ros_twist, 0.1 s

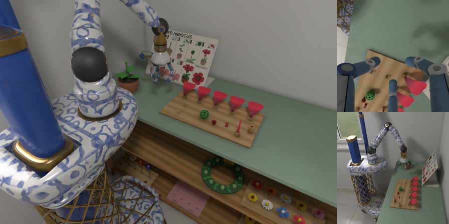R 445 -6 147, 0 0 -100, 99 -11 0, 55, tips 0 -36 147, 31 18 146, -31 18 146. Camera -336 -548 669, 67 43 -61, 54 -84 0

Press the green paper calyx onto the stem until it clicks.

twist: {linear: {x: -0.011, y: -0.240, z: -0.072}, angular: {x: 0.00, y: 0.00, z: 0.00}}
gripper: {position: 0.055}
thumb: {thumb_x: 0.000, thumb_y: 0.000, thumb_z: 0.000}
index: {index_x: 0.000, index_y: 0.000, index_z: 0.000}
middle: {middle_x: 0.000, middle_y: 0.000, middle_z: 0.000}
